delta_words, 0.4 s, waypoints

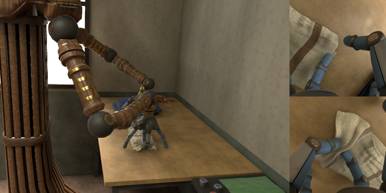R 49 663 1395, -1 100 0, -16 0 99, 12, tips 0 -8 176, 116 0 177, 0 24 177, -116 0 177. L -73 640 1740, -45 89 -11, -86 -46 -21, 42, tips 0 30 179, 145 0 158, 0 -31 179, -145 0 158. Base. Camera 1484, 2 26 97, 100 -7 0

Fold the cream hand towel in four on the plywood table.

R down 2 tipaway 0 close 12t500508496i500500500m500486493r500500500 L right 1 up 19 away 3 tipright 2 close 2t500500500i500500500m500501500r500500500 B500500500
